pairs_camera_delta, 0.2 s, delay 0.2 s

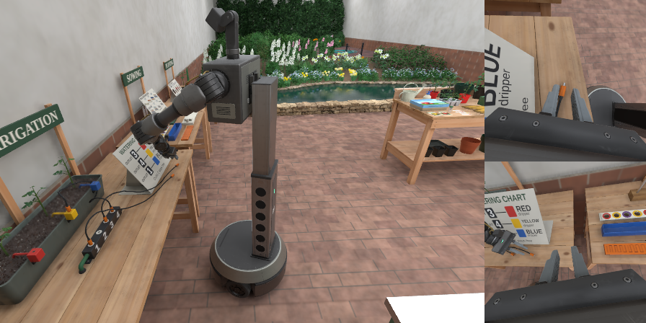R -370 -381 1766, -69 70 20, -22 -47 86, 24. L -449 -26 1642, 20 41 89, 95 12 -27, 24. Base. Camera 831, -3 -87 -48

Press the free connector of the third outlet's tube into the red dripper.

R: position x=+0 y=+0 z=-1 | L: position x=+1 y=+14 z=+12 rotation rx=+3.9 ry=+1.4 rz=-0.7 | base forward=+0 left=+0 turn_left=+0.0
